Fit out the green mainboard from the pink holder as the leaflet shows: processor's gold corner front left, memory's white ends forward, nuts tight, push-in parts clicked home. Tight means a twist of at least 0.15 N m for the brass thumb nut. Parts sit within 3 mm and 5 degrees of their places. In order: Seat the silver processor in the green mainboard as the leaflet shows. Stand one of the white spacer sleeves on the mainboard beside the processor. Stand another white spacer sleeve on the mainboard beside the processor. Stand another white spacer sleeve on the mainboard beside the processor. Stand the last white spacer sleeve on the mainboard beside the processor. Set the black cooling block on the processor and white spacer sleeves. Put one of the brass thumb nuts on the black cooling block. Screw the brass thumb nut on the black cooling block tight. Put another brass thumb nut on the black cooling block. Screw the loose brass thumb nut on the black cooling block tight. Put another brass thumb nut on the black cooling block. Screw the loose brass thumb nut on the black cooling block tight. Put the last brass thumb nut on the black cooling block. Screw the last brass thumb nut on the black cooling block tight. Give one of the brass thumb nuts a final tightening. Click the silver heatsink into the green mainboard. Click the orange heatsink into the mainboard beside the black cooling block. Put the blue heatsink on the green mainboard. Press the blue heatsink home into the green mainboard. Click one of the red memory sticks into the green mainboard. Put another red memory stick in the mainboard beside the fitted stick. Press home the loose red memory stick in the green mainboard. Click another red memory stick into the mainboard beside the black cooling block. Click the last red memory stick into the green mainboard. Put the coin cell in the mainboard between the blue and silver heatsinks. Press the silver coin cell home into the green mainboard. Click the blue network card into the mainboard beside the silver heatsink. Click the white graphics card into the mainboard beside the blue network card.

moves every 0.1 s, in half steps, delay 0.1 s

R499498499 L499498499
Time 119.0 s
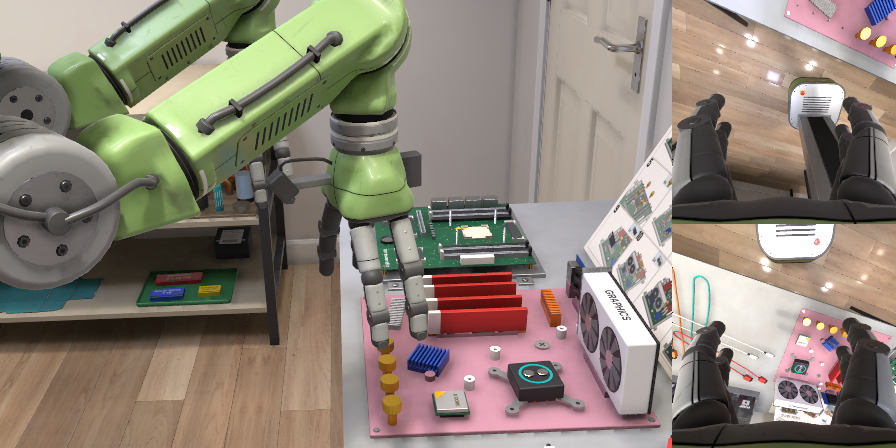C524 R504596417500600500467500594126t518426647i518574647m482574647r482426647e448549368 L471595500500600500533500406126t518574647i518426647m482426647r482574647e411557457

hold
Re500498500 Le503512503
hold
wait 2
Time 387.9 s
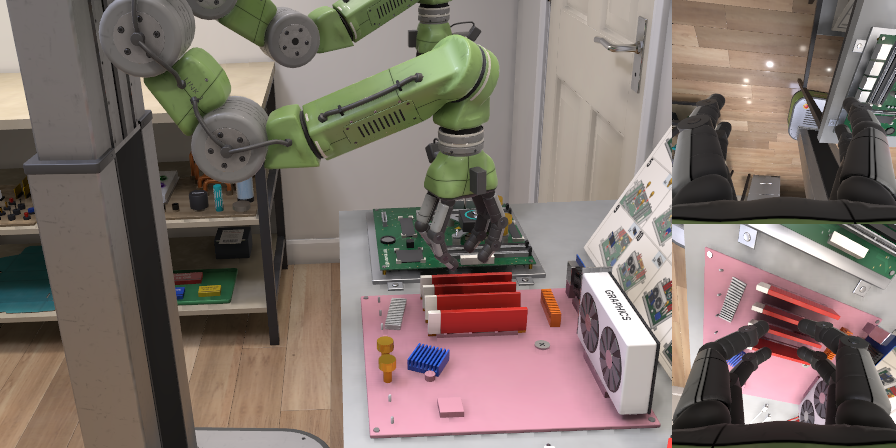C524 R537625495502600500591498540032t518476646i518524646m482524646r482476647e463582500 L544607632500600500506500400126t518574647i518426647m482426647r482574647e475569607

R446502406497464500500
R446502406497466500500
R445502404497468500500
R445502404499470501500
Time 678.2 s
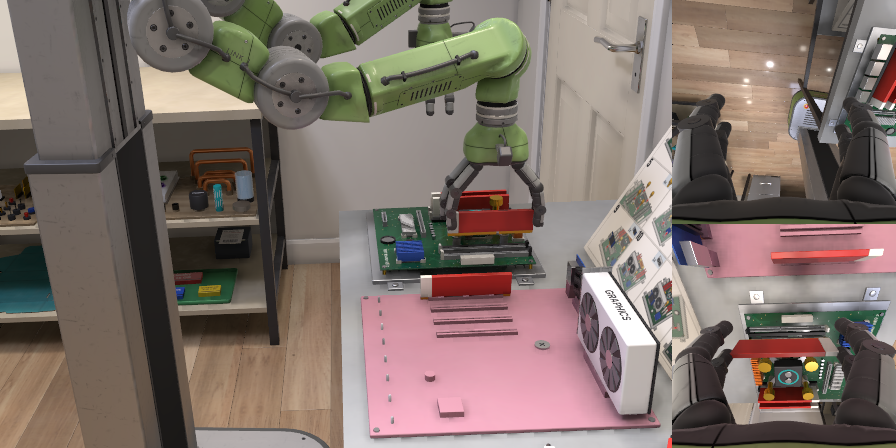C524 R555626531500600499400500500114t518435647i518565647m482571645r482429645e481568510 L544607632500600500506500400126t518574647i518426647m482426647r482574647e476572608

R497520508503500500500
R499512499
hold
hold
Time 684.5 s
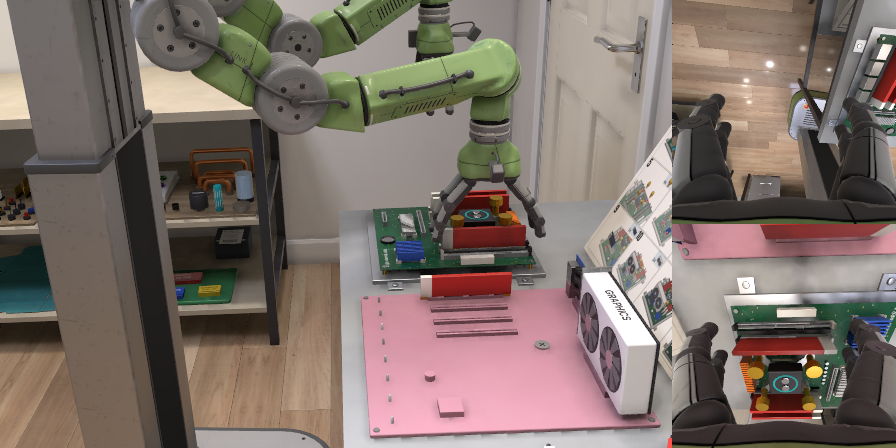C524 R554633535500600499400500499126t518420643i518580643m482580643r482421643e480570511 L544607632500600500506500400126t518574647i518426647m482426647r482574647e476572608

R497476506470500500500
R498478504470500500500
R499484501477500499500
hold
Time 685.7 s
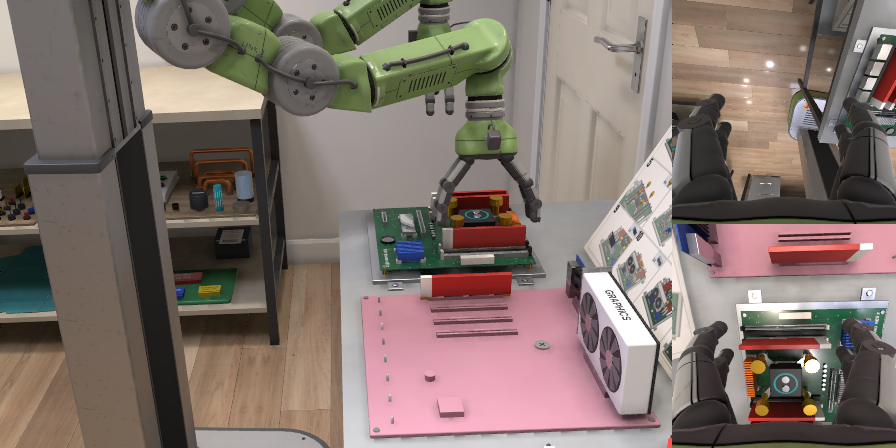C524 R554628535501597476400500499125t518431646i518571646m482571646r482429646e483566518 L544607632500600500506500400126t518574647i518426647m482426647r482574647e476572608

Rt500501500i500488500m500488500r500513500
Rt500503500i500489500m500489500
Rt500508500i500495500m500495500r500505500
Rt500510500i500497500m500497500r500502500
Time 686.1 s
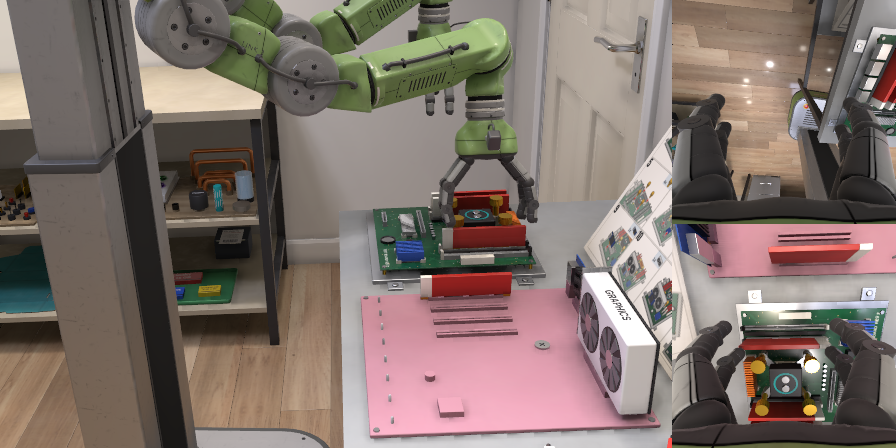C524 R554628535501597476400500499107t518435647i518558646m482558646r482443646e483566518 L544607632500600500506500400126t518574647i518426647m482426647r482574647e476572608

Rt500502501i500492501m500492501r500508501
Rt500511502i500475500m500475500r500525500
Rt500501500i500501500m500501500r500499500
Rt500501498
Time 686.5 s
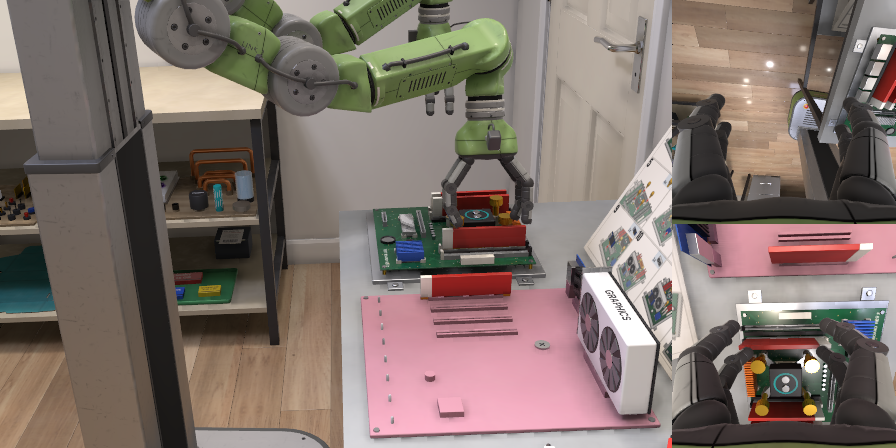C524 R554628535501597476400500499082t518446648i518543647m482543647r482457647e483566518 L544607632500600500506500400126t518574647i518426647m482426647r482574647e476572608

Rt500498498
hold
hold
hold
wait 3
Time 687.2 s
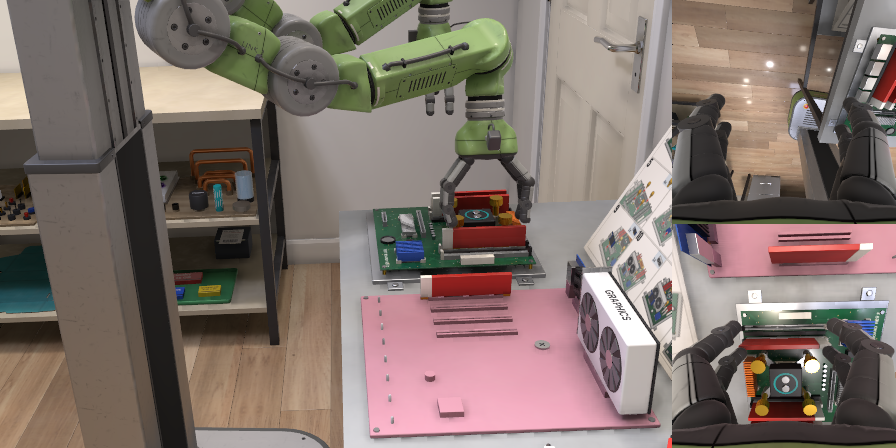C524 R554628535501597476400500499095t518445646i518556647m482556647r482444647e483566518 L544607632500600500506500400126t518574647i518426647m482426647r482574647e476572608

R497506500
R496516498
R496520496
R496518493500502500500
R495520491m500499500
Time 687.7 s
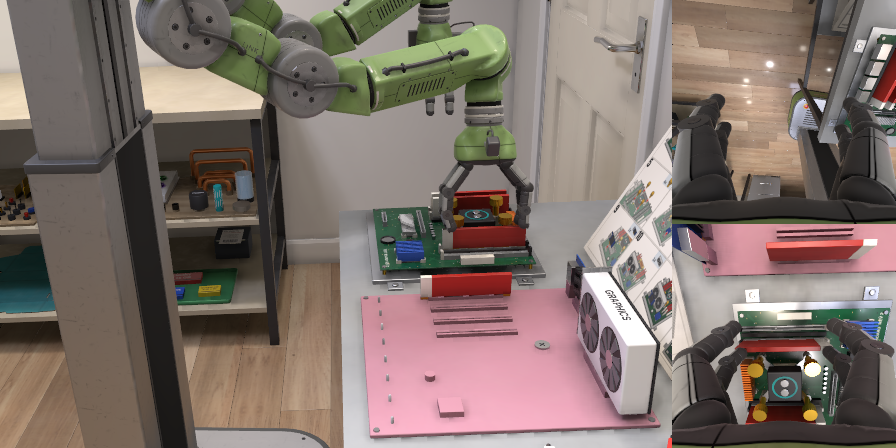C524 R554631535501597476400500499095t518445646i518556647m482557646r482444647e483567518 L544607632500600500506500400126t518574647i518426647m482426647r482574647e476572608

R492528488
R489534485
R488538484m500497502
R488538484r500499501
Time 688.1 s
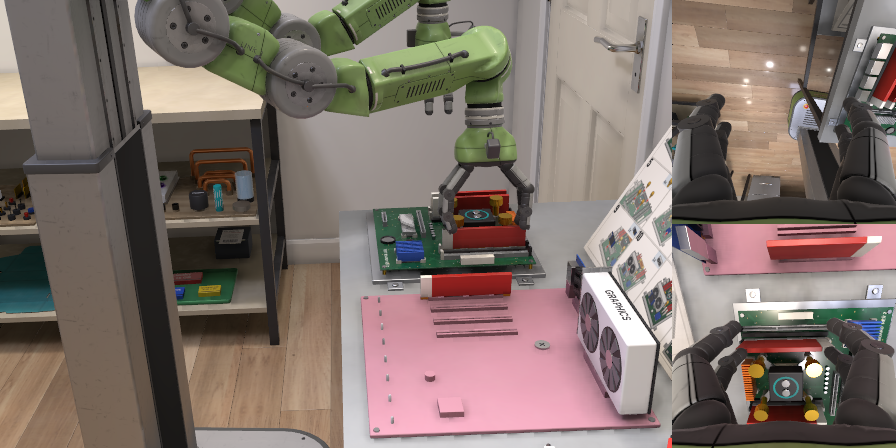C524 R554631535501598478400501499095t518445646i518556647m482558645r482445646e483567517 L543607633500600500506500400126t518574647i518426647m482426647r482574647e476572608

Rm500496503
R489538485r500499501
R489536485
R491528490m500495504
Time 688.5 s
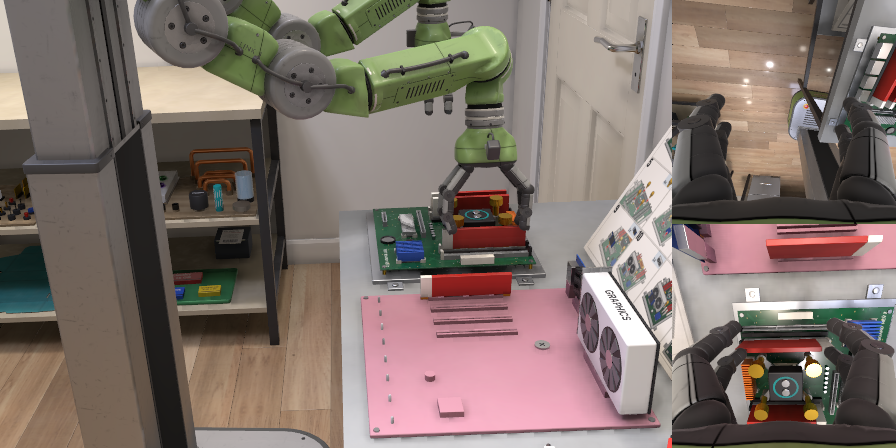C524 R554631535501598479400501500095t518445646i518556647m482558645r482444646e483567517 L543607633500600500506500400126t518574647i518426647m482426647r482574647e476572608

R493516493
R497502497493500501500m500495504
R499490499r500499501
R499484499
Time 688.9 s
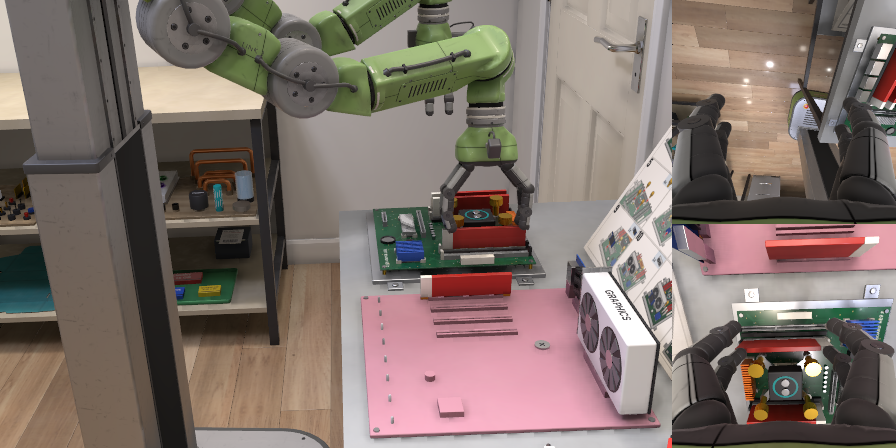C524 R554631535499598478400499500095t518445646i518556647m482557648r482444646e484566517 L544607632500600500506500400126t518574647i518426647m482426647r482574647e476572608

R496478498m500498500
Rm500502498r500501500
hold
R499498499m500503498
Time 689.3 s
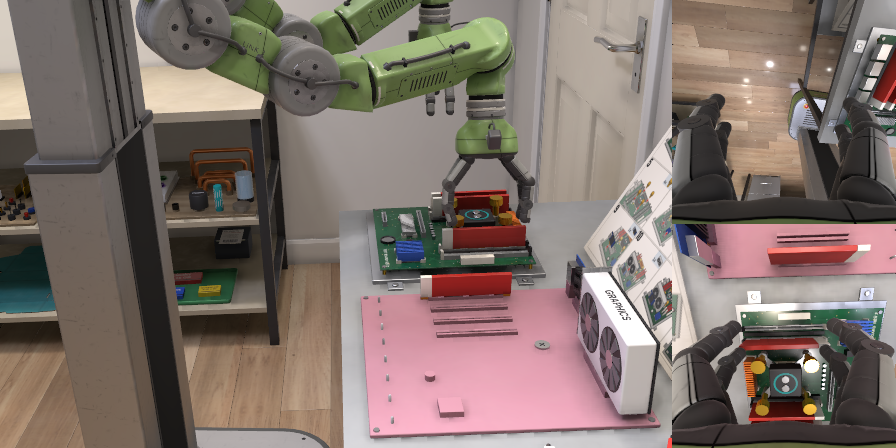C524 R554628535500597476400500500095t518444646i518556647m482553649r482443647e483566518 L544607632500600500506500400126t518574647i518426647m482426647r482574647e476572608

hold
hold
hold
R495484494t500494501i500506500m500506500r500495500
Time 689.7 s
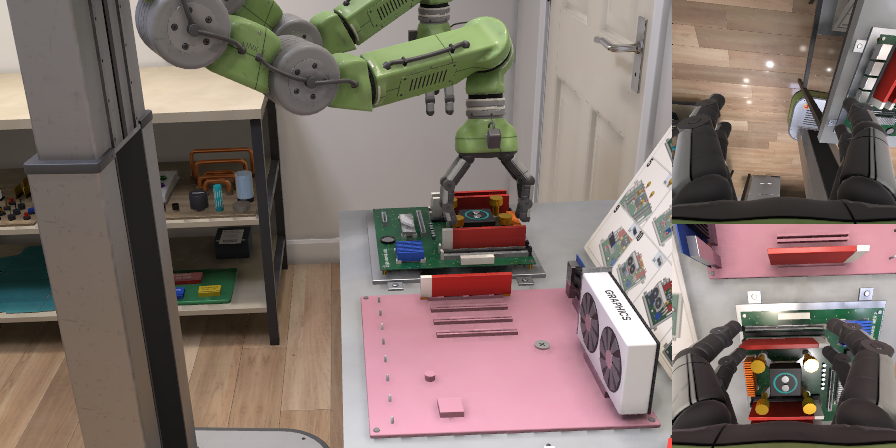C524 R554627535500597476400500500096t518444646i518556647m482556647r482444647e484565518 L544607632500600500506500400126t518574647i518426647m482426647r482574647e476572608

R492472486503500500500t500488501i500511500m500511500r500489500
R485474460508500500500t500485500i500516500m500516500r500484500
R476486435514500501500t500485498i500517497m500517497r500483497
R469496409521502500500t500487496i500514496m500514496r500487496
